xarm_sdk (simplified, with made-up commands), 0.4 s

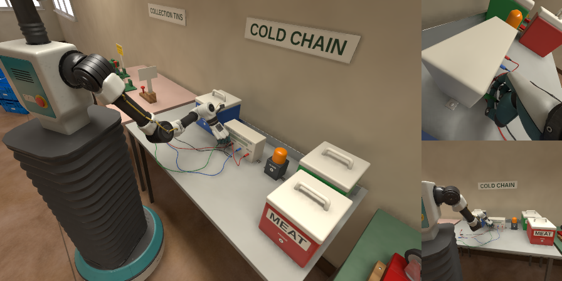R 432 -539 40, 23 -1 -97, -42 -90 -9, 1, tips 17 34 106, 21 55 109, 6 45 63, -10 43 56, -22 42 51. Base. Camera -514 -777 771, 76 25 -60, 34 -94 4
arm.set_servo_cartesian([432.5, -539.5, 40.2, -174.5, -11.9, -26.3])
arm.set_gripper_position(9)
arm.move_thumb(17.4, 33.9, 106.5)
arm.move_index(20.7, 54.9, 109.3)
arm.move_middle(6.3, 44.9, 62.8)
arm.move_ring(-10.0, 43.3, 55.6)
arm.move_little(-21.9, 42.2, 50.9)
base.move(0.0, 0.0, 0.0)

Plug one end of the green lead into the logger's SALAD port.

arm.set_servo_cartesian([436.0, -539.7, 41.2, -174.6, -12.0, -26.1])
arm.set_gripper_position(0)
arm.move_thumb(20.0, 51.9, 95.6)
arm.move_index(23.6, 34.2, 94.2)
arm.move_middle(6.3, 44.7, 63.3)
arm.move_ring(-10.1, 43.6, 55.4)
arm.move_little(-21.5, 42.2, 50.9)
base.move(0.2, 0.0, 0.0)
